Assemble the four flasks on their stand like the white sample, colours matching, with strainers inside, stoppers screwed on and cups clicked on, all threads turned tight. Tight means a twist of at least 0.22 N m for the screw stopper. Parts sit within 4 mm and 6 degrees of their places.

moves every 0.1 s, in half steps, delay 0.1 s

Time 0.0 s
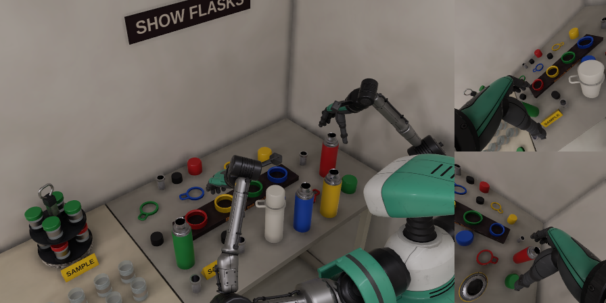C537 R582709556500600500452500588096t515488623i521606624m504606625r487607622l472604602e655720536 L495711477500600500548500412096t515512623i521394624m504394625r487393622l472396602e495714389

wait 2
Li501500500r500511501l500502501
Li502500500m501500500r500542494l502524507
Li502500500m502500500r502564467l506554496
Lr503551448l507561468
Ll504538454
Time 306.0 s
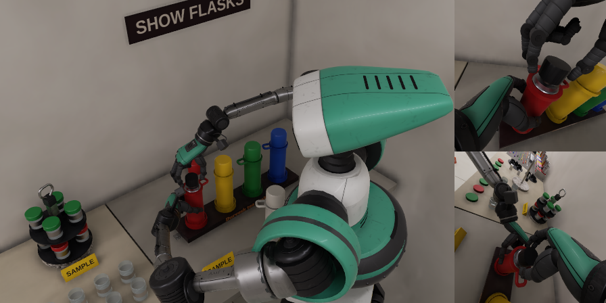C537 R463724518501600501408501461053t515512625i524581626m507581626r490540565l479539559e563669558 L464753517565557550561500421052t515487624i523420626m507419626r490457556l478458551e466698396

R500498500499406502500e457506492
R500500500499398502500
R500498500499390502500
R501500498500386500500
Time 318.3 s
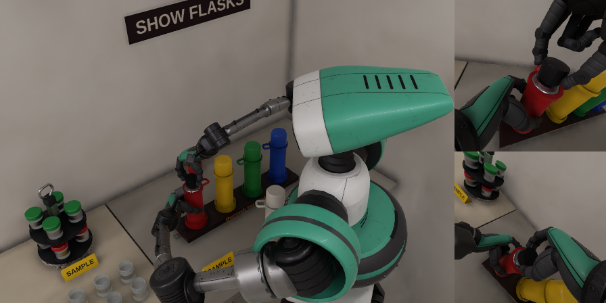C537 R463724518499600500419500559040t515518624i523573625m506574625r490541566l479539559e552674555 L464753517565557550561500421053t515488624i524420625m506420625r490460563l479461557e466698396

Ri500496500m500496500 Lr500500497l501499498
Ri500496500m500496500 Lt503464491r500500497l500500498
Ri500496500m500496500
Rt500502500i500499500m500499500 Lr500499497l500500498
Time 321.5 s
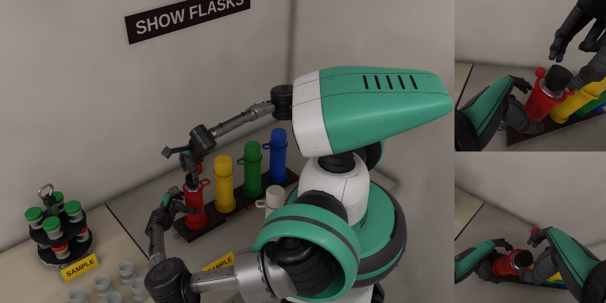C537 R463718519499600500461500592062t514508624i524585625m506586625r490540562l479540557e540676550 L459749513565557550562500421079t515500624i524406626m506406626r490459564l478460557e464695394

R497472557497518503500i500501500r500500502l500500502e520484512 L449458430500502500500l500500501
R496490576496524507500t500494500i500506500m500506500r500500502e527490514 L455470423l501500501
R496508590497528510500t500493500i500507500m500507500r500500502 L462484425
R496530596499528510500i500506500 L473496439
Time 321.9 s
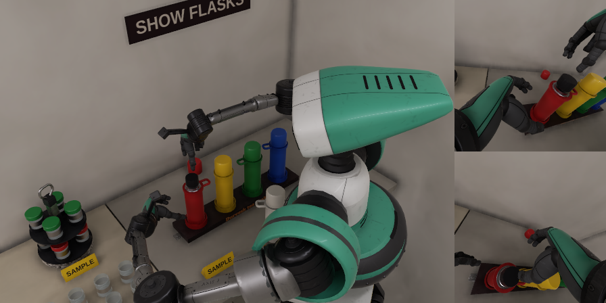C537 R462714532495600498474501597069t515504624i524589625m506590626r490540565l478540559e544672552 L449742499565558550561500421080t515501624i524406626m506406625r490460566l479460558e461690382

R494544596500528508500 L484498454l500501501
R496556592500528508500 L490500475
R496560590499528510500
R494562590501526511500
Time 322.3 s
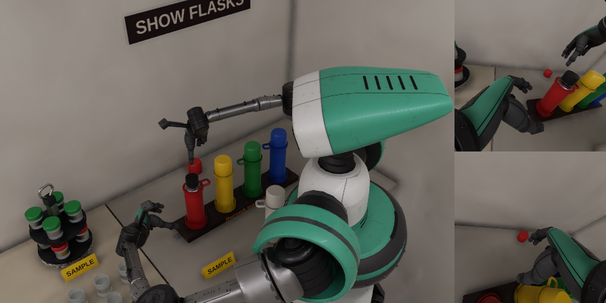C537 R461723552489599499494500600078t515500624i524593625m506593625r490540566l478540559e549675554 L445741491565558550561500421080t515501624i524406626m506406625r490460566l479461559e462691374

R494562590501526511500e501512498
R495562588502526509500
R495562586502528509500
R495564586502528509500
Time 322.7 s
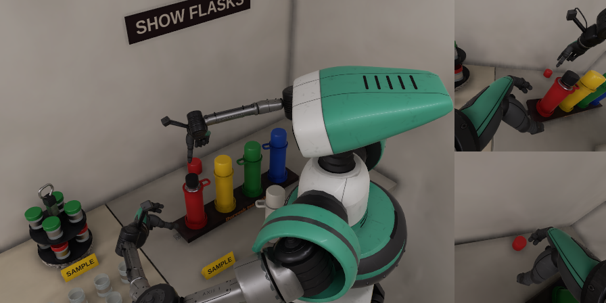C537 R460736571482598502513500599078t515500624i524593625m506593625r490540566l478540559e550678553 L445741491565558550561500421080t515501624i524406626m506406625r490460566l479461559e462691374

R494562583504526509500
R494558573504522509500
R496554561504520507500
R498544547503514505500
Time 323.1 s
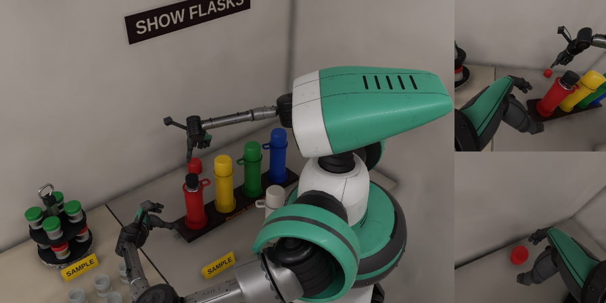C537 R459750589477597508532500595078t515500624i524593625m506593625r490540566l478540559e544685549 L445742491565557550561500421080t515501624i524406626m506406625r490460566l479461559e462691374

R496534530501510504500
R498518514
R499506504
hold
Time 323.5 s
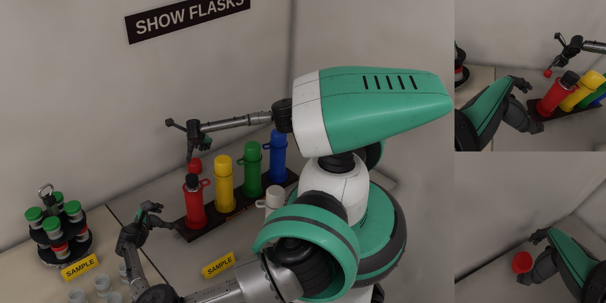C537 R458755594476597509536501593078t515500624i524593625m506593625r490540566l478540559e542687548 L445741491565557550561500421080t515501624i524406626m506406625r490460566l479461559e462691374

hold
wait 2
Re495486503
Re493478504
Re490472506
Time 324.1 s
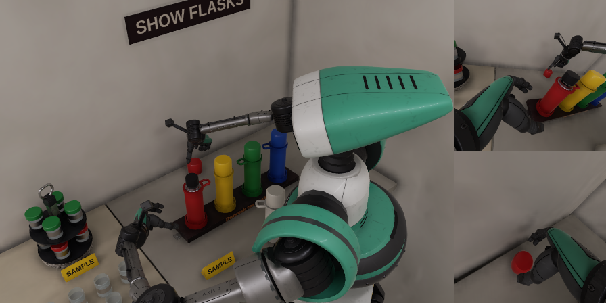C537 R458755593475597509536500593078t515500624i524593625m506593625r490540566l478540559e541685548 L445741491565557550561500421080t515501624i524406626m506406625r490460566l479461559e462691374

Re491474504
Re489472503
Re491472502
Re489476501
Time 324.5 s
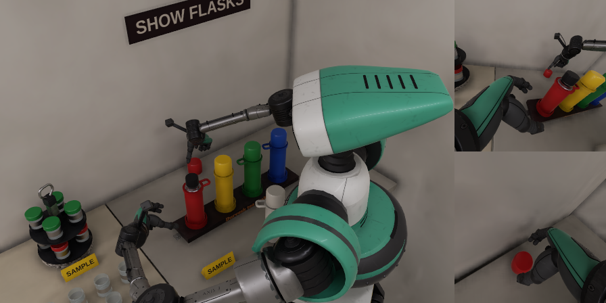C537 R458755593475596509536500593078t515500624i524593625m506593625r490540566l478540559e540680548 L445741491565557550561500421080t515501624i524406626m506406625r490460566l479461559e462691374

hold
hold
hold
R502506501
R502516499t500503500i500498500m500498500
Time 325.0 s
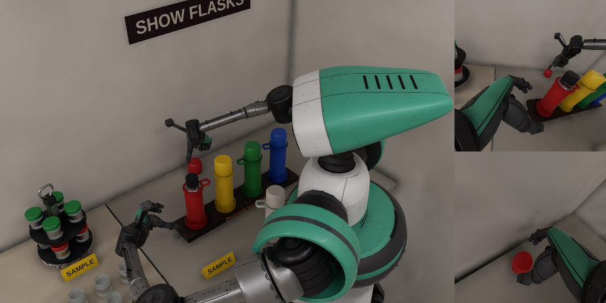C537 R458755593475597509536500593078t515500624i524593625m506593625r490540566l478540559e539677549 L445742491565557550561500421080t515501624i524406626m506406625r490460566l479461559e462691374

R501526498502500499500t500505501
R501534498t500502500i500498500
R501540498t500505500i500497500m500498500
R500540500t501510500i500494501m500495500r500501498l501500498
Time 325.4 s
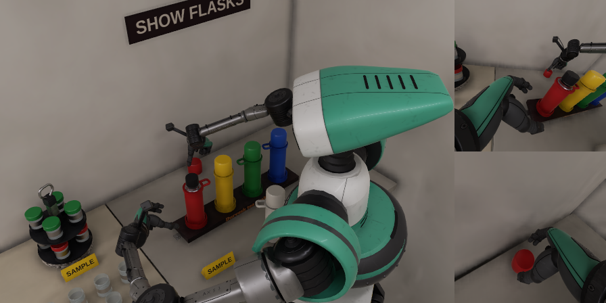C537 R458761593476597510536499593072t515504625i523591625m506592625r490540566l478540559e536681546 L445742491565557550561500421080t515501624i524406626m506406625r490460566l479461559e462691374

R502536501t500502500i500495500r500500501l500499501
R500528500t500503500i500496500m500495500r500500501
R502516501t500502500i500497500m500495500l500500501
R501508498t500502500i500496500m500495500
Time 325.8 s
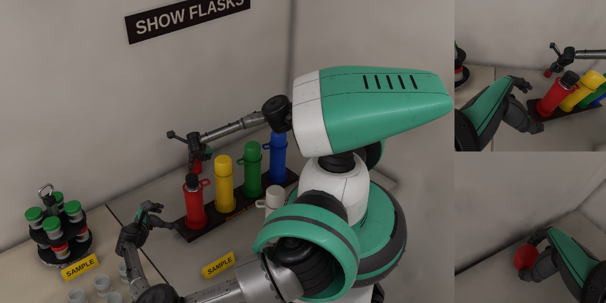C537 R459768593476597510536499593062t515509625i523585626m506587625r490540566l478539560e535684545 L445742491565557550561500421080t515501624i524406626m506406625r490460566l479461559e462691374

Rt500503500i500496500m500495500
Rt500503500i500496500m500495500
Ri500495500m500495500
Rt500499500i500495500m500499500
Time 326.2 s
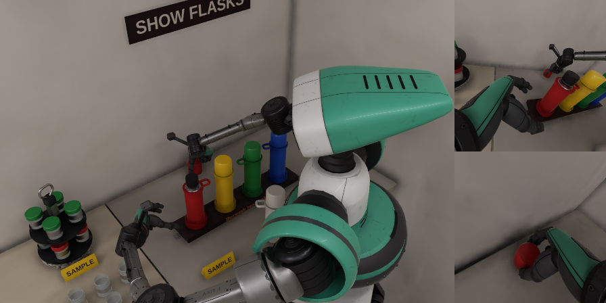C537 R459769593476597510536499593053t515512625i523581626m506580626r490540566l479539559e535685544 L445741491565557550561500421080t515501624i524406626m506406625r490460566l479461559e462691374

Rt500504499i500498499m500497499
Rt501519497i499493499m500492498r500500498l500500498
R500498500t502532493i499488498m500486496r500500497
R501488498t503535492i499484498m500484496r500500497l501500497
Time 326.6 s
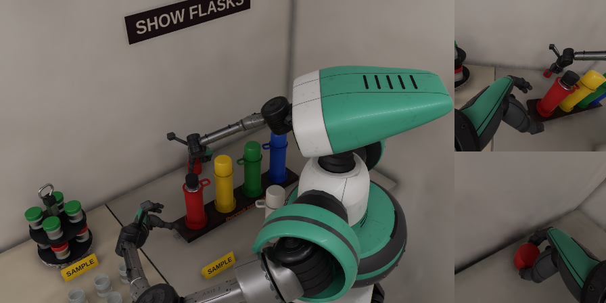C537 R459769593476597510536499593050t515513624i523579625m506579625r490540565l479539558e535685544 L445742491565557550561500421080t515501624i524406626m506406625r490460566l479461559e462691374

R502474494t503535492i499481497m500481495r500500497e507478512
R502456484500498500500t503534491r500500497l501501498
R502442471500496500500t503535491r500500497l500500498
R502430453500494500500r500500497l500500498
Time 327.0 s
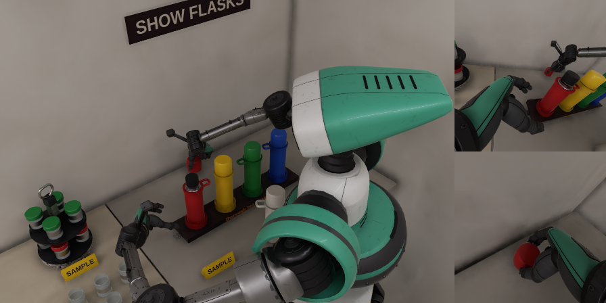C537 R459761590476597510535499594049t515514624i524578625m506578625r490540561l479540555e538679548 L445742491565557550561500421080t515501624i524406626m506406625r490460566l479461559e462691374

R505426437500492500500
R506424425498490499500r500501497l500501498
R506422419498488499500
R506424419500488500500e523466513
